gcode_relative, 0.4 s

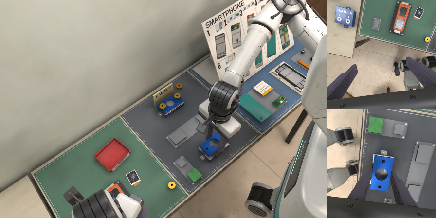R 368 -64 859, 0 0 -100, 93 -37 0, 47. L 414 356 1035, 0 0 -100, 0 -100 0, 128. Base. Camera 246 396 1743, 32 -47 -83, -87 -48 -6

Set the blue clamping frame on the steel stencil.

T1 G91 G1 X1.1 Y0.1 Z-13.0 A0.0 B0.0 C0.0 S44.6
